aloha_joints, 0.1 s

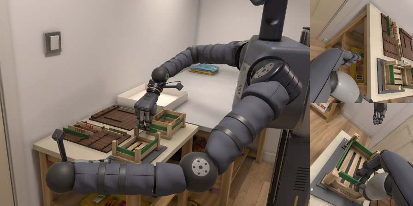R joints 74 52 -91 117 75 -40 -1, 452 -79 92, 3 9 -100, 38 92 9, 0, tips 15 39 124, 24 54 126, 7 54 125, -10 43 56, -22 42 51. L joints 46 39 -27 51 106 -91 15, 567 279 112, -50 -83 -26, -81 33 49, 96, tips 15 12 123, 21 -106 124, 4 -106 125, -13 -107 122, -28 -104 102. Torso joints 635. Camera 314 1068 609, 9 -94 -34, -99 -11 4
[0.796, 0.689, -0.469, 0.889, 1.851, -1.592, 0.259, 1.00, 0.015, 0.012, 0.123, 0.021, -0.106, 0.124, 0.004, -0.106, 0.125, -0.013, -0.107, 0.122, -0.028, -0.104, 0.102, 1.287, 0.904, -1.591, 2.050, 1.312, -0.700, -0.014, 0.00, 0.015, 0.039, 0.124, 0.024, 0.054, 0.126, 0.007, 0.054, 0.125, -0.010, 0.043, 0.056, -0.022, 0.042, 0.051, 0.635]

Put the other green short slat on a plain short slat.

[0.795, 0.689, -0.469, 0.890, 1.851, -1.592, 0.259, 1.00, 0.015, 0.012, 0.123, 0.021, -0.106, 0.124, 0.004, -0.106, 0.125, -0.013, -0.107, 0.122, -0.028, -0.104, 0.102, 1.255, 0.896, -1.602, 2.031, 1.285, -0.673, -0.023, 0.00, 0.016, 0.048, 0.121, 0.023, 0.049, 0.124, 0.006, 0.050, 0.123, -0.010, 0.043, 0.056, -0.021, 0.041, 0.052, 0.635]
